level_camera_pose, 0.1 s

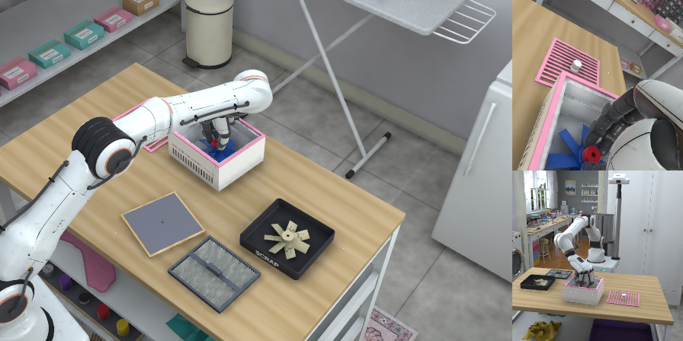R -38 1249 1331, 0 100 -1, -50 1 87, 18, tips 21 47 176, 34 86 178, 9 85 177, -14 58 83, -30 58 75. Base. Camera 1318, 4 71 70, 100 -6 0
R490812583500600499450501587018t500500500i500500500m500500500r500500500l500500500 B500500500

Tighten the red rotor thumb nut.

R490812583501600499479501598003t502512497i499495499m500496498r499501497l500501498
